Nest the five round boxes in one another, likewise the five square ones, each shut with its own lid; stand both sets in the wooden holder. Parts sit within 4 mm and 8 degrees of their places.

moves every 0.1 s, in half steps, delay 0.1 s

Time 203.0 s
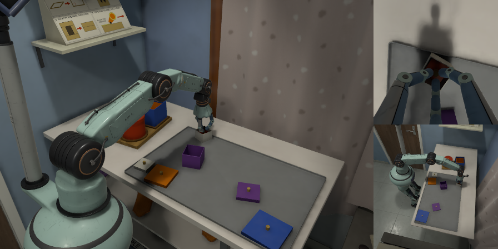C530 R516696582505599511561506421014t500485646i513508647m486508645e468604506

R500498500
Rm499500500
hold
hold
R500492500
R500478500m499501501
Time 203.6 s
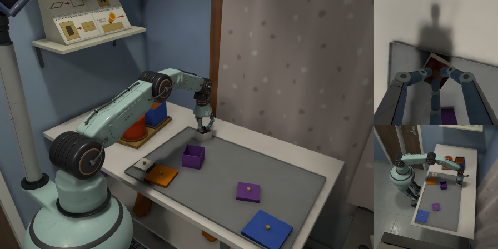C530 R516695582505599511561506421019t500482646i515509647m485508646e468604506

R490470489
R475470474
R454476458
R434484438i499499500m501499500
R420490429496494502500t500502499i497498498m504498498
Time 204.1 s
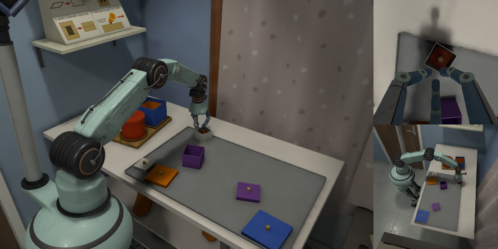C530 R509689575505599512561506421020t500482646i515509647m484509647e465590503

R417496426494484501500t500505498i493496496m508495496
R415502427491476500500t500501500i498499499m503498499
R414506430488472499500t500503499i495497498m505497498
R416510433488468499500t500506498i493496497m507496497
R415514436490468498500t500498501i504502502m496503502
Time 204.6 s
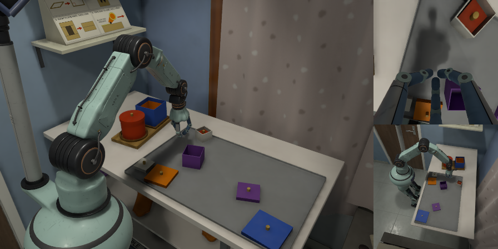C530 R486688555505600506575501434008t500486645i509506644m491505644e454568495

R415516436489466496500t500496502
R418518437489466496500m493504503
R416520438489468496500
R415520436491470495500
R418520437491474495500
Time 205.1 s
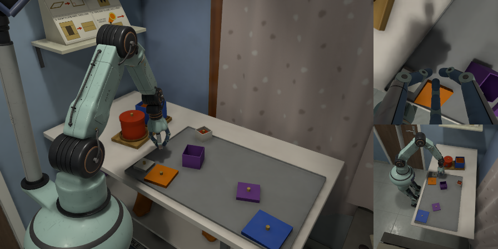C530 R463693537508600500592492461016t500484646i514508646m486508646e443559491

R422522437494480496500
R440516451497488499500
R460510466498494501500
R480506481
R494502492
